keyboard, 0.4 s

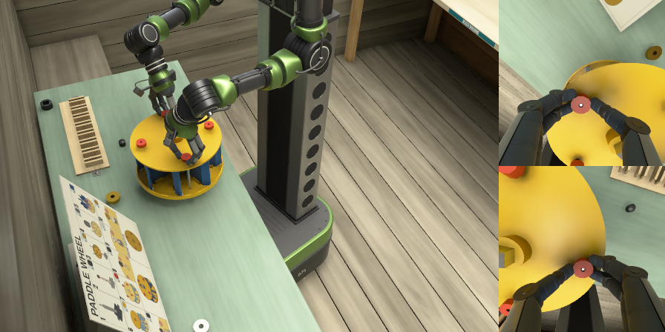R -252 1043 1250, 0 100 1, -66 -1 75, 19, tips 0 -18 144, 12 18 146, -12 17 145. L -180 1043 1065, 1 100 0, -91 1 42, 19, tips 0 19 145, 12 -16 146, -12 -18 146. Base. Camera 1230, 0 71 70, 100 1 0

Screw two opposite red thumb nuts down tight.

R> a1 r1 s1 e35 x15 thumb 0 -2 2 index 0 2 1 middle 0 3 2 L> d1 e36 x15 thumb 0 -3 -1 index 0 4 -2 middle 0 3 0
